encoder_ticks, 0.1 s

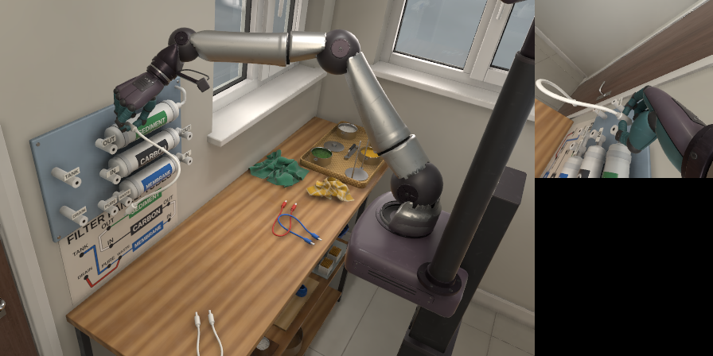R joints 6 47 41 55 13 54 -82, 679 278 571, 30 16 -94, 1 98 17, 3, tips 17 33 107, 19 57 108, 6 45 62, -10 43 55, -22 42 50. Torso joints 900. Camera -39 939 1108, 38 -73 -57, -85 -51 9
2115,2581,2512,2677,2192,2662,1112,3,17,33,107,19,57,108,6,45,62,-10,43,55,-22,42,50,900

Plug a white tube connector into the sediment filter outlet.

2112,2595,2512,2668,2196,2668,1116,0,17,41,103,21,45,100,6,45,63,-10,43,55,-21,41,50,900
